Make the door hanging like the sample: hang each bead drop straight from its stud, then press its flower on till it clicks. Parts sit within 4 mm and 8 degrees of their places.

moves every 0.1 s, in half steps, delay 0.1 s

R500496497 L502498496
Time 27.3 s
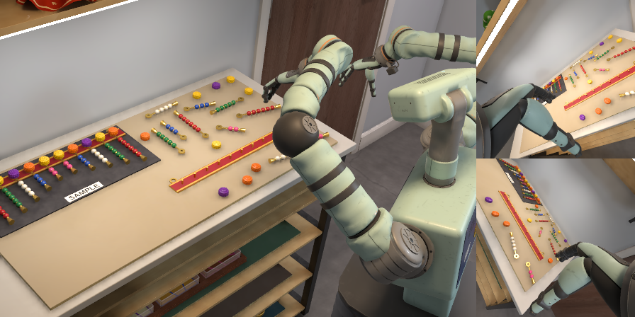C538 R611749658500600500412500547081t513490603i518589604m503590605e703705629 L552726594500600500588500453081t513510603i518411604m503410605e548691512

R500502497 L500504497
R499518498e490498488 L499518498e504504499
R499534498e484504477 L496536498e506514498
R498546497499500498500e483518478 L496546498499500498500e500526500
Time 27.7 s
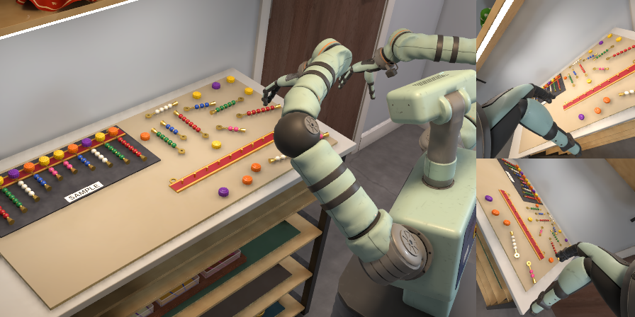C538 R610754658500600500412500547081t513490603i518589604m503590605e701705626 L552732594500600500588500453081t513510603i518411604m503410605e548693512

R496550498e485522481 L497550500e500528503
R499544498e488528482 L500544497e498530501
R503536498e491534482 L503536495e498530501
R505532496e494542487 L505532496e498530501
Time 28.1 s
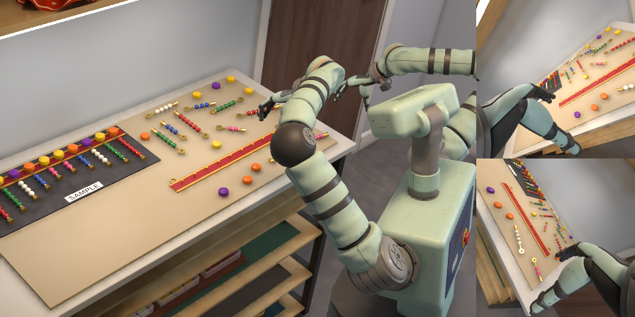C538 R610765658501600499412501547081t513490603i518589604m503590605e698711621 L551743595501600499588499453081t513510603i518411604m503410605e548699512

R503530495e500558497 L505530496e500530503
R505522496501500502500e508572504 L505522493501500502500e503526500
R505508496e508558504 L506504495e507512497
R505496496e504524505 Le509500498
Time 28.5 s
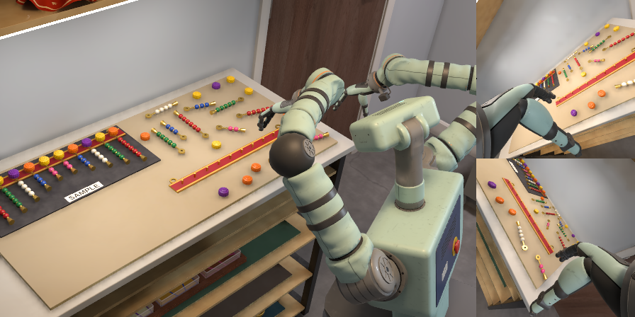C538 R610771658500600500412500547081t513490603i518589604m503590605e700724620 L551748594500600500588500453081t513510603i518411604m503410605e549704511

L505492493
hold
hold
L497502500
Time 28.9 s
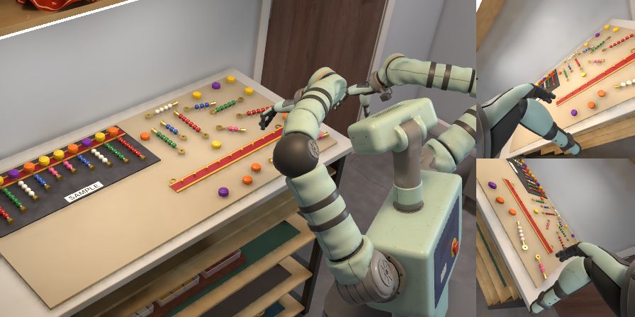C538 R611770658500600500412500547081t513490603i518589604m503590605e700725621 L552747594500600500588500453081t513510603i518411604m503410605e550703511

R497498500501500502500
R494494505504500505500
R485488517507500509500
R473482530511500517500
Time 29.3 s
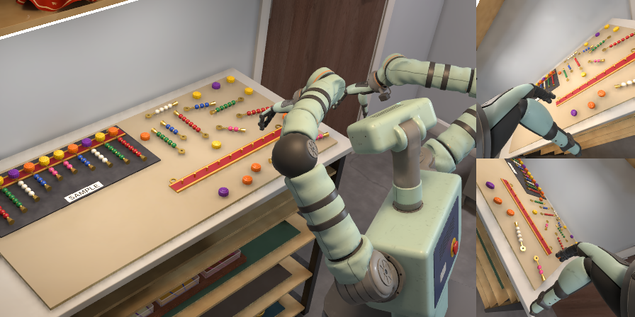C538 R609770659497600502412497547081t513490603i518589604m503590605e700725621 L552747594500600500588500453081t513510603i518411604m503410605e550703511

R463478540517498525500
R453470550522496531500e490522536
R444462555526494536500e485526542
R435452557531490539500e479524545
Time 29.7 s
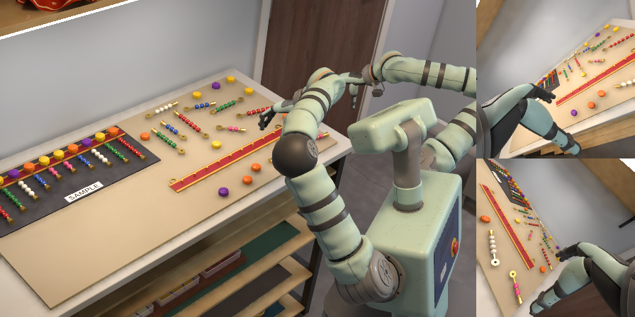C538 R597763672474595517415469542081t513490603i518589604m503590605e698729629 L552747594500600500588500453081t513510603i518411604m503410605e549703511

R429444552535486544500e475526548
R424438543539480546500e469526551
R421436530543472547500e463526553
R419436511546466548500
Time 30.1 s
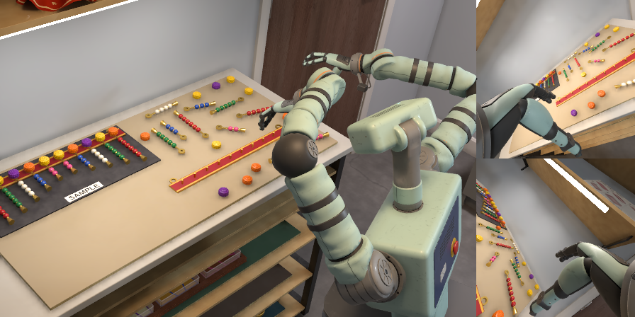C538 R579750683441573534427434516081t513490603i518589604m503590605e691735639 L552747594500600500588500453081t513510603i518411604m503410605e549703511

R420440487548458544500
R423450462550448540500e440524550
R427466438552440533500e435528550
R433486416556436525500
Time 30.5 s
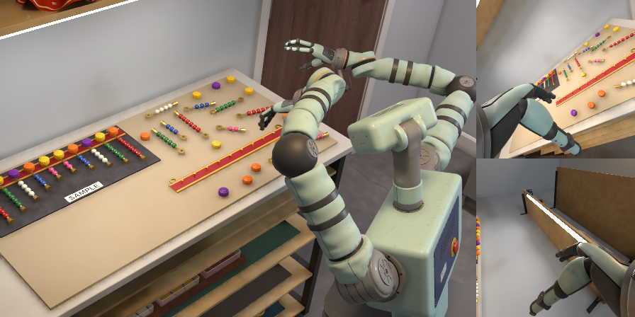C538 R561739675412540526453420464081t513490603i518589604m503590605e680740650 L552747594500600500588500453081t513510603i518411604m503410605e549703511

R444510401557430516500
R458534393555426505500 L502496496
R473558393555424495500e416504526
R488576402553424483500e417496518
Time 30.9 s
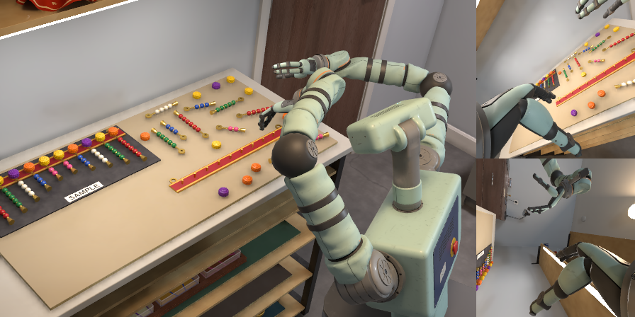C538 R551744655405530494486440422081t513490603i518589604m503590605e667742656 L552747594500600500588500453081t513510603i518411604m503410605e550703511

R503586418551428474500e415492512
R515592439549432466500e415490506
R523586461547440457500e418484499
R529576482548448451500
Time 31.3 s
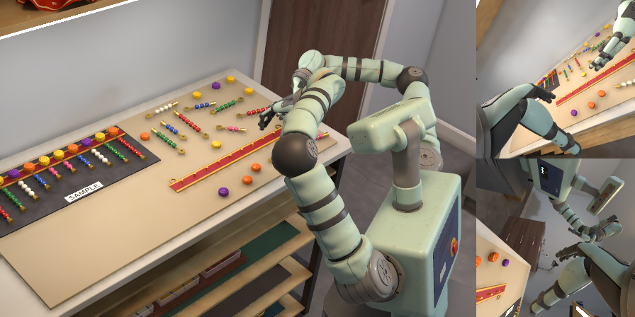C538 R553764639426557464524472407081t513490603i518589604m503590605e650741659 L552747594500600500588500453081t513510603i518411604m503410605e550703511

R532562498547458450500
R532546511542468451500
R529530517541476452500
R523516520536484456500
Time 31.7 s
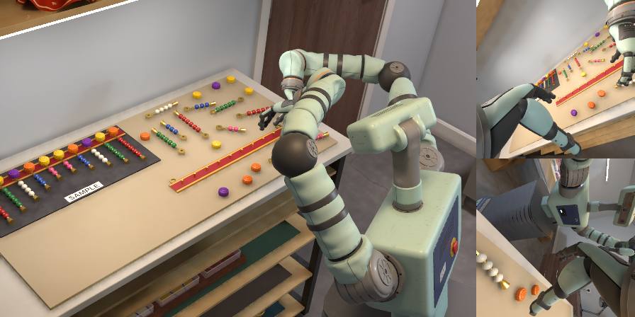C538 R561779640464589471544489411081t513490603i518589604m503590605e636737657 L552747594500600500588500453081t513510603i518411604m503410605e550703511

R519504518533490461500
R515498516531494468500
R511494514526496474500
R509492508518498481500
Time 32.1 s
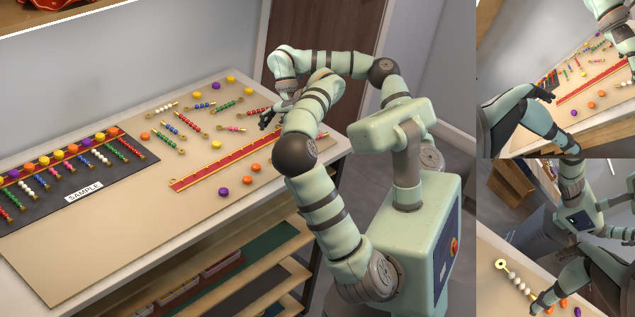C538 R566780646494600495549498413081t513490603i518589604m503590605e625732653 L552747594500600500588500453081t513510603i518411604m503410605e550703511

R505494503511500488500
R503494500506500495500
R502496499503500498500
hold
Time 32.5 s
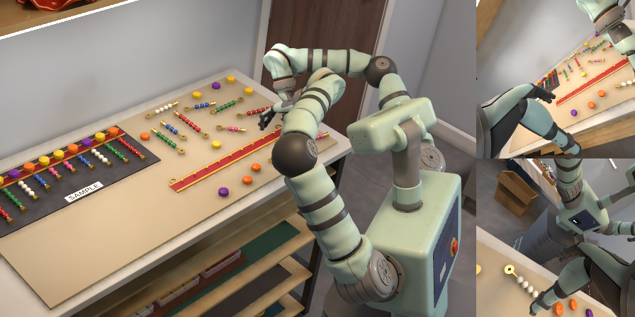C538 R567780647500600500549500413081t513490603i518589604m503590605e623730652 L552747594500600500588500453081t513510603i518411604m503410605e550703511

hold
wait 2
R503496495
R504494492
hold
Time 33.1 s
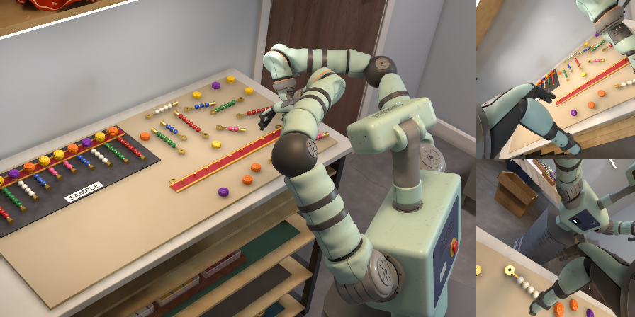C538 R567780647500600500549500413081t513490603i518589604m503590605e624730652 L552747594500600500588500453081t513510603i518411604m503410605e550703511

hold
hold
R500516497t500505501i500495501m500494500 L493498482500498500500
R500536497t500511501i500489501m500489500 L482498465
R502552496t500511501i500488501m500488500 L470498447500496500500
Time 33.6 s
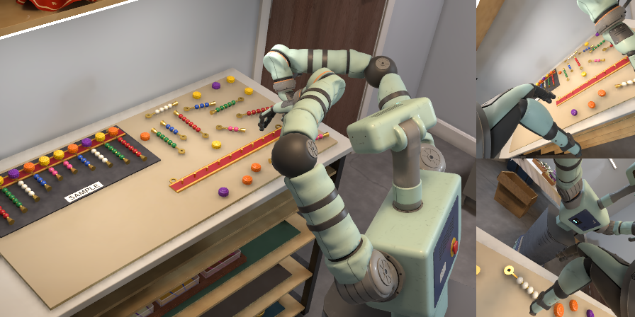C538 R567782647500600500549500413081t513492604i518586605m503586605e623732652 L551747592500600500588500453081t513510603i518411604m503410605e548703507

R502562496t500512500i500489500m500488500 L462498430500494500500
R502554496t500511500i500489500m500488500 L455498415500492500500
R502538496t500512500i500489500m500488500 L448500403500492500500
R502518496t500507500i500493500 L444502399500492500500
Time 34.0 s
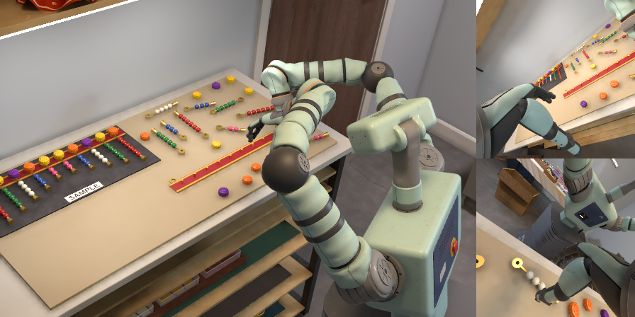C538 R567795646500600500549500413051t513507605i518571606m504571605e623738654 L541748576500600500591500457081t513510603i518411604m503410605e542703490

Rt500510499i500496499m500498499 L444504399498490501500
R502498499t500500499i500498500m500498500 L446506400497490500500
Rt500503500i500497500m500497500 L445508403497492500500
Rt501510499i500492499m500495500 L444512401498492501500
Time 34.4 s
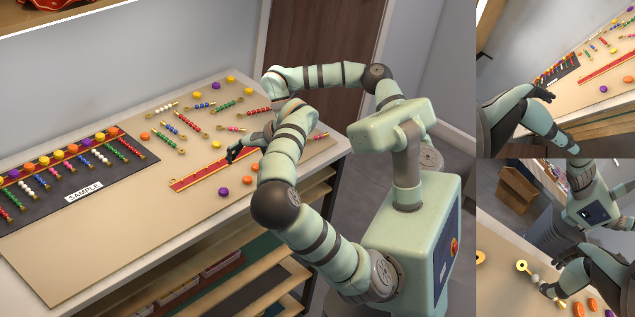C538 R567797646500600500549500413038t513514604i518565605m504565605e623738655 L529750554500600501593500464081t513510603i518411604m503410605e538709468

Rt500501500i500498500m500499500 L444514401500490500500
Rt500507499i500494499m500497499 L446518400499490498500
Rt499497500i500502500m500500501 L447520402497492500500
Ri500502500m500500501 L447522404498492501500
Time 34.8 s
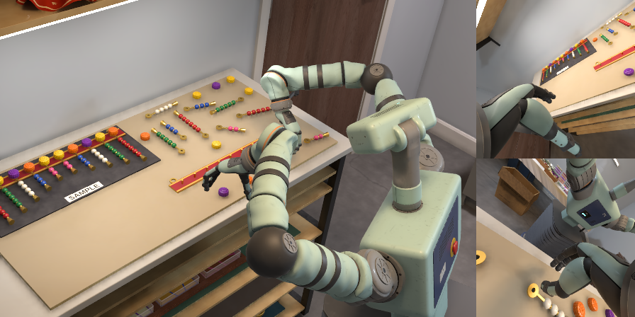C538 R567797646500600500549500413030t513519604i518560605m504562605e623738655 L518753536500600501595500469081t513510603i518411604m503410605e538717453

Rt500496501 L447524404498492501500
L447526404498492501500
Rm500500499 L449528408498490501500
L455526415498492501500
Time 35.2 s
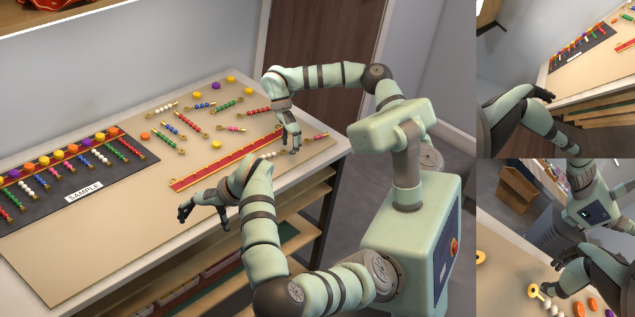C538 R567797646500600500549500413033t513516604i518562605m504562606e623738655 L504760512500600501597500475081t513510603i518411604m503410605e544733432

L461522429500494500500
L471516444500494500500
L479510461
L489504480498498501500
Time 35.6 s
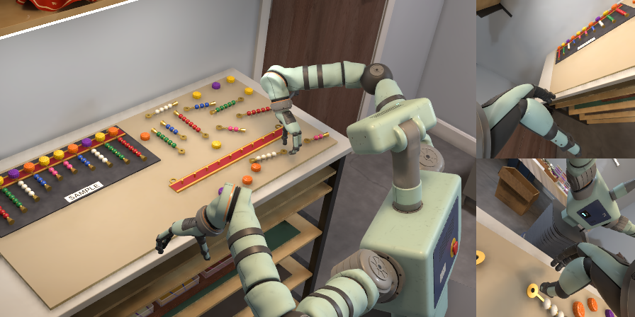C538 R567797646500600500549500413033t513516605i518562605m504562605e623738654 L495765497500600501598500480081t513510603i518411604m503410605e549739425

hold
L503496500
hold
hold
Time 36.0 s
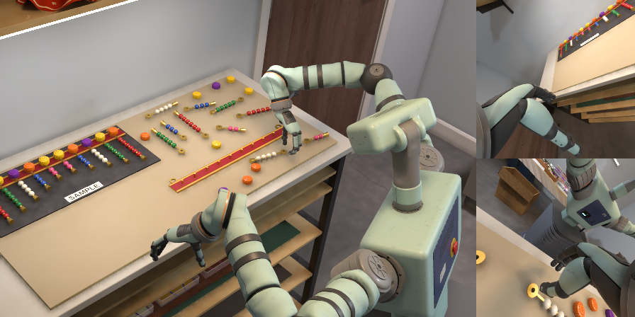C538 R567797646500600500549500413033t513516605i518562605m504562605e623738654 L494766496500600500598500481081t513510603i518411604m503410605e550739425

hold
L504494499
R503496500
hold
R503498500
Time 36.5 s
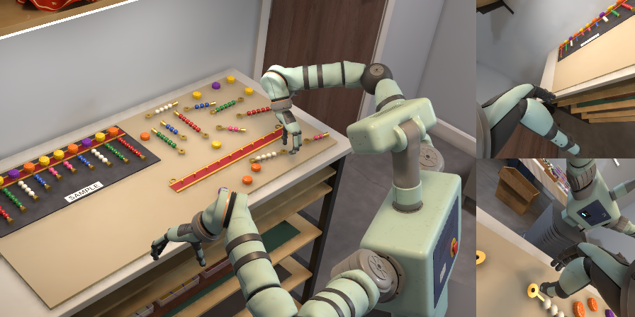C538 R567797647500600500549500413033t513516605i518562605m504562605e623738654 L495765496500600500598500481081t513510603i518411604m503410605e550739425

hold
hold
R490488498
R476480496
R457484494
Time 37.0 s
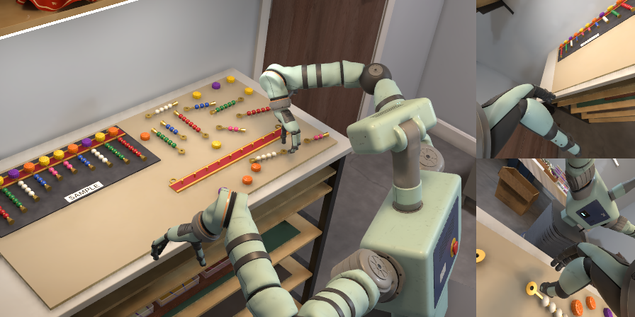C538 R564795646500600500549500413033t513516605i518562605m504562605e620738653 L495765496500600500598500481081t513510603i518411604m503410605e550739425

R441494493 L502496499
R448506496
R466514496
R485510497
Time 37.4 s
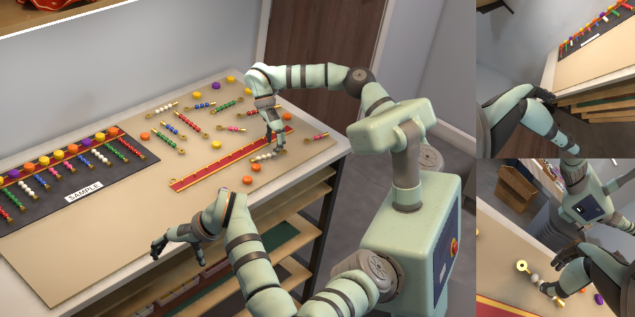C538 R554796646501600500549500413033t513516605i518562605m504562605e610739650 L494765496500600500598500481081t513510603i518411604m503410605e550739425

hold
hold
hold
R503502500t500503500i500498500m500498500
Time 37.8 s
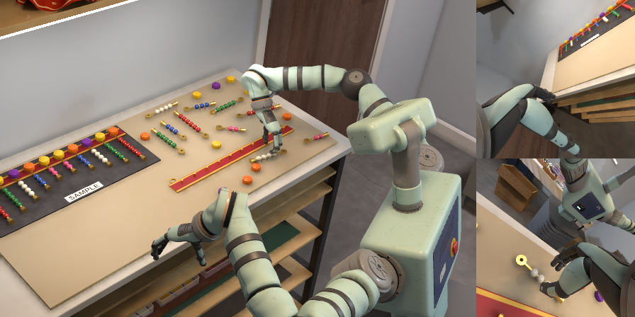C538 R553797645500600500549500413033t513516605i518562605m504562605e608741649 L495765496500600500598500481081t513510603i518411604m503410605e550739425

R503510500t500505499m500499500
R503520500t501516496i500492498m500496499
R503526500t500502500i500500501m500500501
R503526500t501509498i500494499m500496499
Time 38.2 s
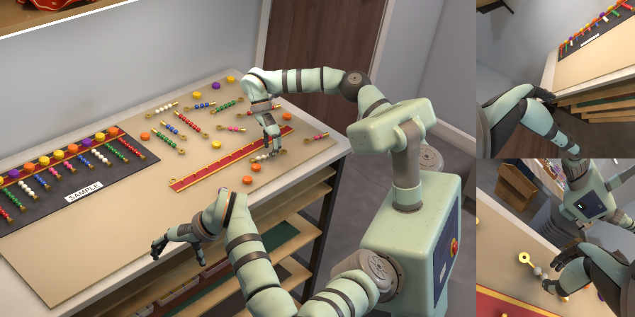C538 R552801646500600500549500413020t513526603i518557604m504560605e608743649 L495765496500600500598500481081t513510603i518411604m503410605e550739425

R504522499t499494502i500502501m500499501
R503512498
Rm500501501
hold
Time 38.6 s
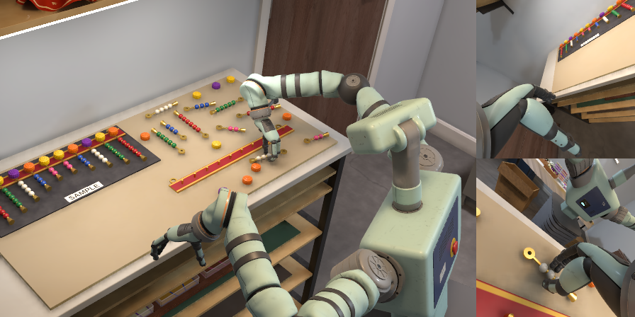C538 R552805645500600500549500413026t512520605i518559605m504559606e607745650 L495765496500600500598500481081t513510603i518411604m503410605e550739425

hold
Rt500506500i500495500m500494500
hold
Rt500506500i500495500m500494500
Rt500505500i500495500m500494500
Rt500505500i500495500m500494500
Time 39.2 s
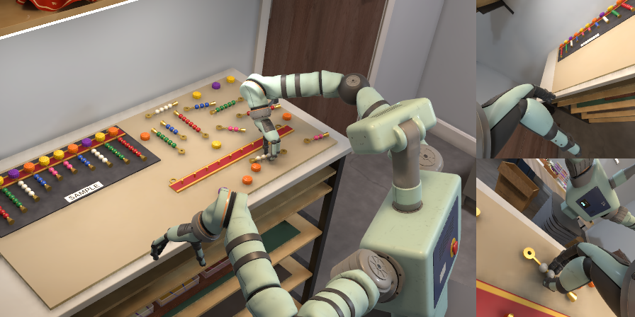C538 R552805645500600500549500413015t513526605i518554605m504553606e607745650 L495765496500600500598500481081t513510603i518411604m503410605e550739425

Rt500500499i500495500m500499500
R503498500t501505498i500498499m500498498
Rt501512496i500495498m500496498
Rt502519494i499492496m500494497
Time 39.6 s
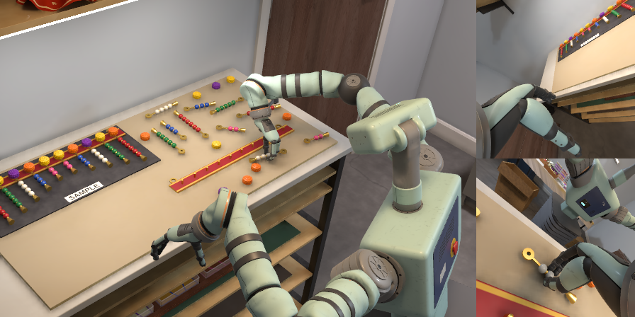C538 R552805646500600500549500413012t513526605i518551606m504551606e607745650 L495765496500600500598500481081t513510603i518411604m503410605e550739425

Ri499491496
Ri499490496
Rt501516494
hold
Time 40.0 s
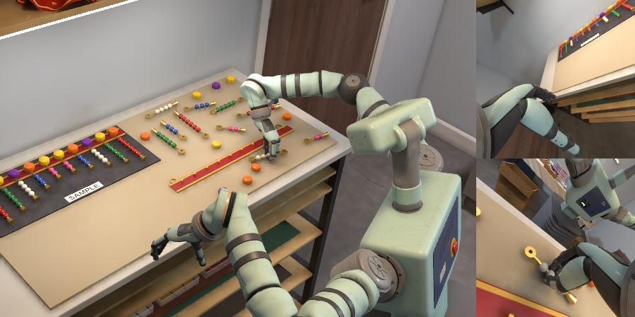C538 R552805646500600500549500413010t513528604i517551605m503551605e607745650 L495765496500600500598500481081t513510603i518411604m503410605e550739425

hold
R504472499500494500500
R506448501500488500500
R511450501500472500500
R517464502500454500500
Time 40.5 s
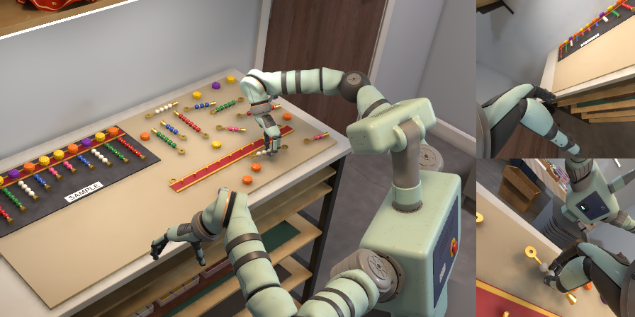C538 R553798646500600500555500417010t513528604i517551605m503551605e607740648 L495765496500600500598500481081t513510603i518411604m503410605e550739425

R517476505500444500500
R516486507500442500500
R516490507500440500500
R515492509500440500500
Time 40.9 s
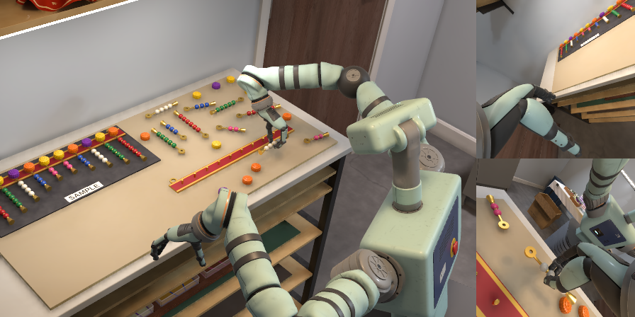C538 R556794647500600500585500447010t513528604i517551605m503551605e604734643 L495765496500600500598500481081t513510603i518411604m503410605e550739425

R515494509502440499500
R513496510502440499500
R509498511500440500500
R507498512500442500500t500515495i500490497
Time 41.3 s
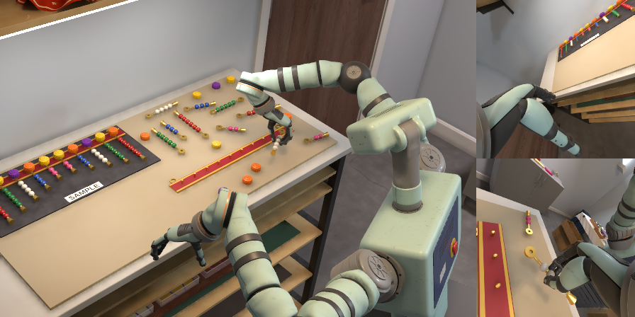C538 R558793650500600500600500491010t513528604i517551605m503551605e604729640 L495765496500600500598500481081t513510603i518411604m503410605e550739425

R506498511500442500500
R505498509500440500500
R503500510500440500500
R502502509500442500500
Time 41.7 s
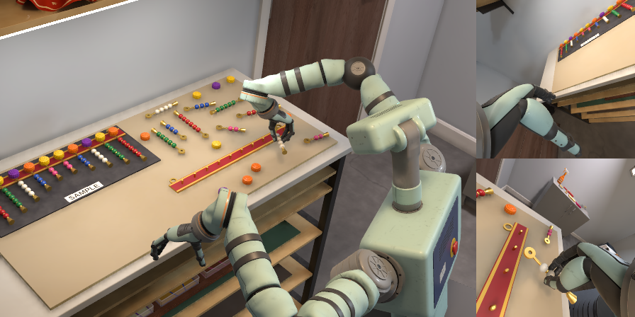C538 R559794652500600500593500536010t512528604i517551605m503551605e607725640 L495765496500600500598500481081t513510603i518411604m503410605e550739425

R501504507500448500500
R499506506500456500500
R500510503500466500500
R500512503500476503500
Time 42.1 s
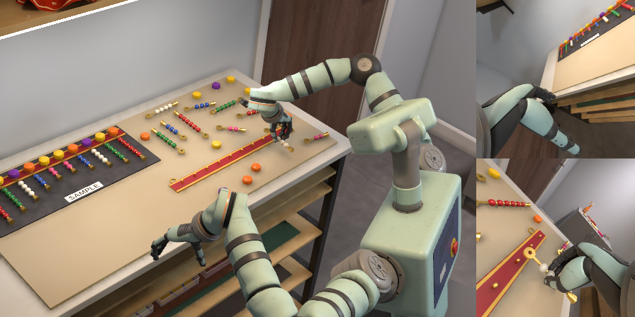C538 R559795654501600500573499568010t512528604i517551605m503551605e610723641 L495765496500600500598500481081t513510603i518411604m503410605e550739425

R501508502500488503500
hold
hold
hold
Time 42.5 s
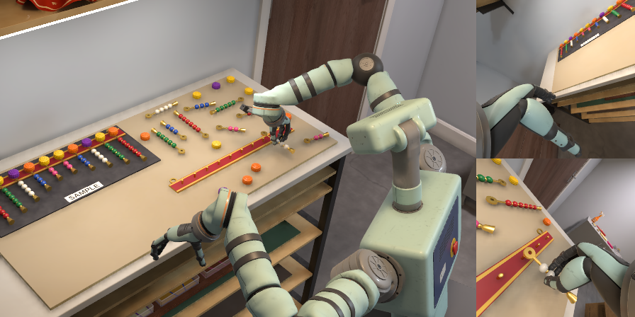C538 R558797654500600500567500574010t512528604i517551605m503551605e611724642 L495765496500600500598500481081t513510603i518411604m503410605e550739425

R500510500500504500500
R498522501500508500500
R501518502
R507510502
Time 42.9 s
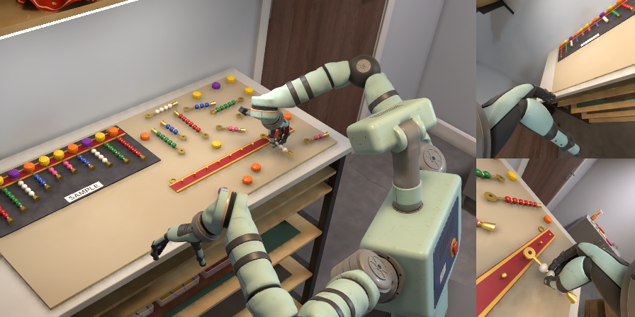C538 R558801654500600500570500572010t512528604i517551605m503551605e609726642 L494765496500600500598500481081t513510603i518411604m503410605e550739425

R507504502
R504500502
R502500503
R501502502
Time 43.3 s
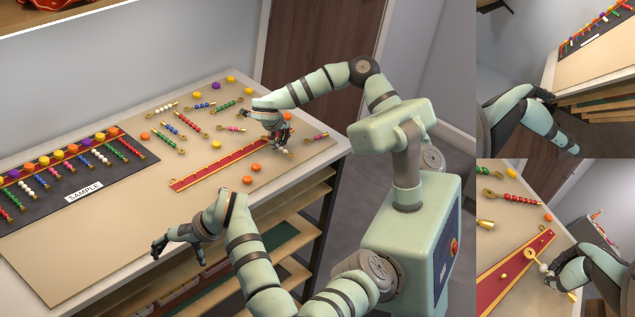C538 R558802654500600500570500572010t512528604i517551605m503551605e609727643 L495765496500600500598500481081t513510603i518411604m503410605e550739425

R502502499
R502504499
R502508499
R503508500
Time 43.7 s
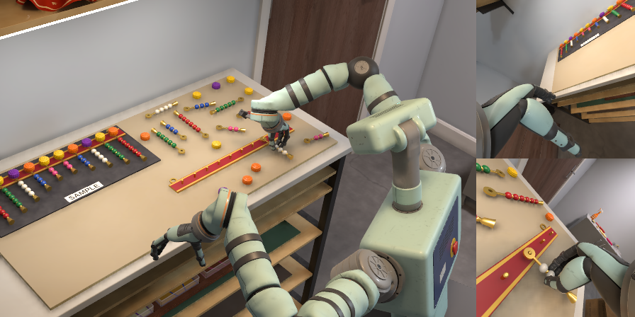C538 R558804654500600500570500572010t512528604i517551605m503551605e609728643 L495765496500600500598500481081t513510603i518411604m503410605e550739425

R503504500
hold
hold
R504498499t501512496i500493497m500495498
R503500500t500504499i500497499m500498499
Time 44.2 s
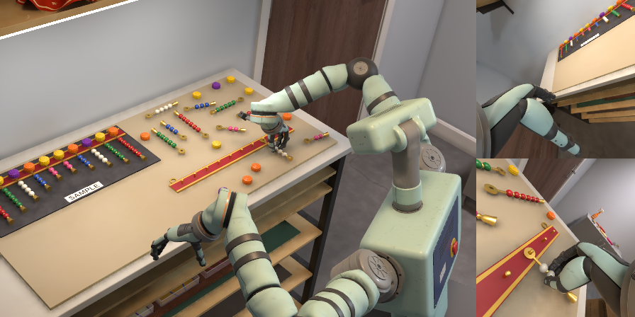C538 R558805654500600500570500572010t512528604i517551605m503551605e608728643 L495765496500600500598500481081t513510603i518411604m503410605e550739425

Rt500499500i500501500m500501500
R503498500t500499500i500501500m500502500
R503496500t500498500i500502500m500502500
R503490500t500498500i500503500m500503500
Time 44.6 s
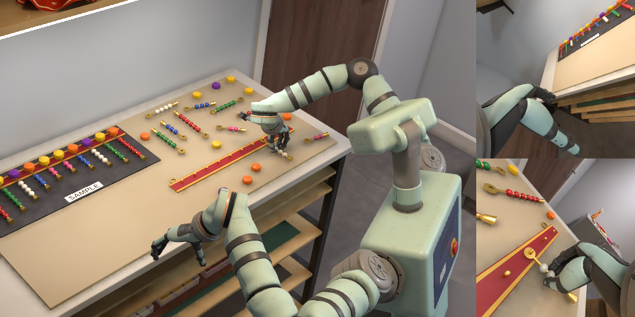C538 R558805654500600500570500572015t512526605i517553605m503553605e608728643 L495765496500600500598500481081t513510603i518411604m503410605e550739425

R503472500t500494500i500506500m500505500
R503452500m500506500
R502440499m500504500 L504496499
R503440498t501498500
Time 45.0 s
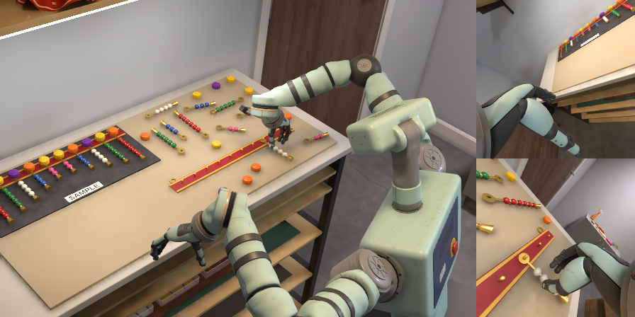C538 R558798655500600500570500572025t512521605i517558605m503558605e610725642 L495765496500600500598500481081t513510603i518411604m503410605e550739425

R503462500
R503486500
hold
hold
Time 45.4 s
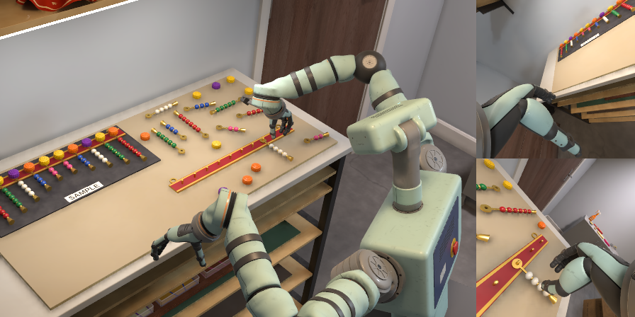C538 R558791654500600500570500572027t513520605i517559605m503559606e612721640 L495765496500600500598500481081t513510603i518411604m503410605e550739425

R503498500
hold
B501497504
B505489514
B512479529
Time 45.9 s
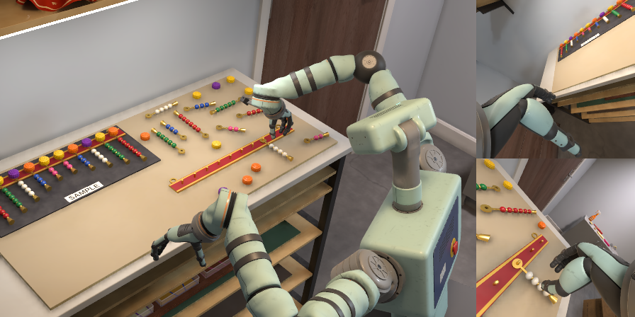C538 R558791654500600500569500572027t513520605i517559605m503559606e611721641 L495765495500600500598500481081t513510603i518411604m503410605e550739425

B518468543
B522460555
B526454563
B528450568
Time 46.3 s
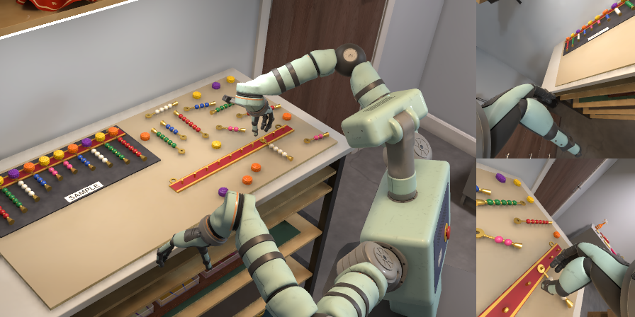C538 R541791658500600500560500580027t513520605i517559605m503559606e596721651 L499765492500600500600500493081t513510603i518411604m503410605e562738430

B529450569
B528452567
B525456561
B521462552
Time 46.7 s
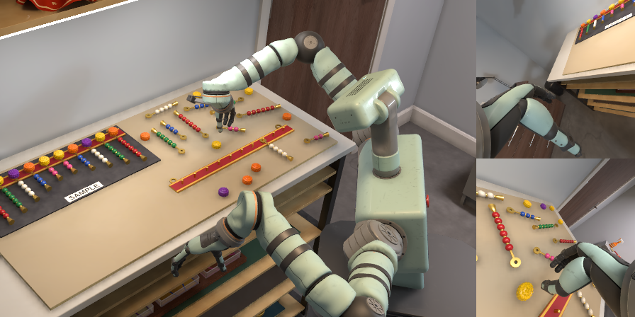C538 R510792658500600500540500592027t513520605i517559605m503559606e562721665 L507765488500600500599500517081t513510603i518411604m503410605e586739442

B516471539
B510482525
hold
hold
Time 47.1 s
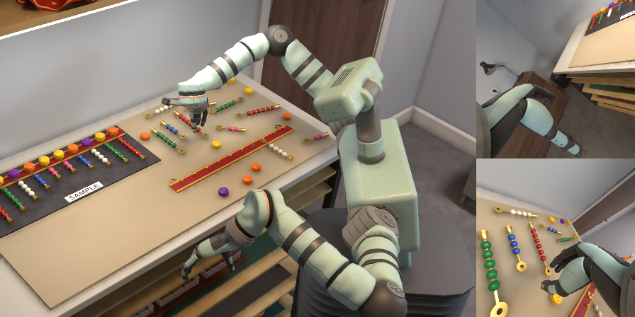C538 R496792657500600500530500595027t513520605i517559605m503559606e550721668 L511765487500600500596500527081t513510603i518411604m503410605e593739448

hold
hold
hold
hold
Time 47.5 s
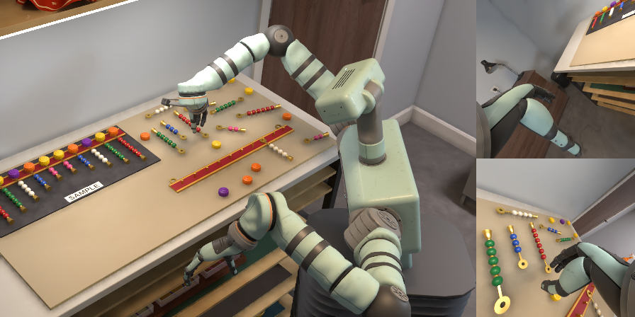C538 R497791655500600500530500595027t513520605i517559605m503559606e550721667 L512765485500600500596500527081t513510603i518411604m503410605e592739447

hold
hold
hold
hold
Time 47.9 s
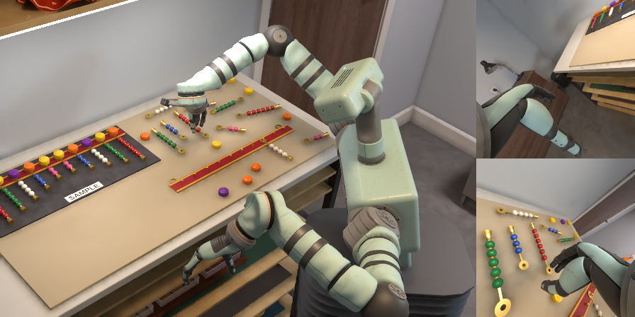C538 R496791656500600500530500595027t513520605i517559605m503559606e550721667 L511765486500600500596500527081t513510603i518411604m503410605e592739447

R504496505500510500500t500497500i500502500m500502500
R506496508500522500500i500503500m500503500
R510494510500534500500t500497500
R513490513500544500500
